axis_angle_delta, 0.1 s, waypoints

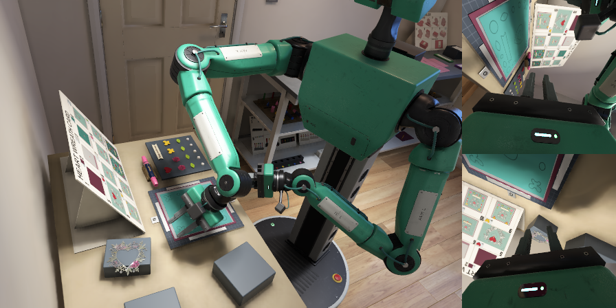R 676 -101 944, 52 -37 -77, -4 89 -45, 33. L 444 -122 971, 61 -76 -21, 23 -8 97, 17. Base. Camera 1045 343 1666, -61 -50 -62, -71 69 14

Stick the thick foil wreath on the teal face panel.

right position: 2.7 1.9 0.8; rotation: -0.78 -0.10 0.62 16.1
left position: 0.0 0.0 0.0; rotation: -0.45 0.89 -0.08 0.2
base: 0.0 0.0 0.0
